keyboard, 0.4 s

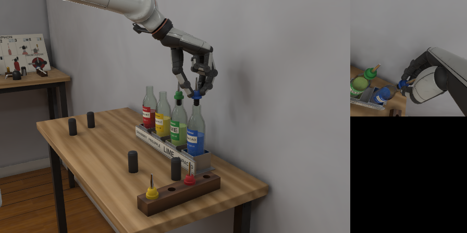R 62 254 1068, 16 98 -8, 92 -12 37, 13, tips 22 47 176, 35 82 178, 8 80 178, -15 61 80, -31 59 72. Base. Camera 507, 0 30 95, 100 1 0

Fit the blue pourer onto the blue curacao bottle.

> a1 f16 x13
